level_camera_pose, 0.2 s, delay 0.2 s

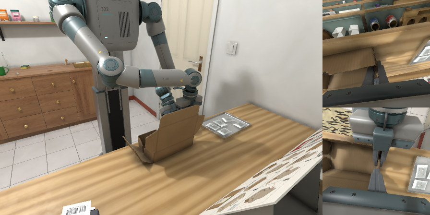R 136 483 747, -1 100 0, 82 1 57, 0. L 127 533 771, 43 73 -53, 82 -7 56, 11. Base. Camera 567, 1 45 89, 100 -2 0
R534621437499600500582501557000 L532633443543573447582493556011 B500500500

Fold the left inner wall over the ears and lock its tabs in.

R534626436500600500583500556000 L532634443543573447582492556010
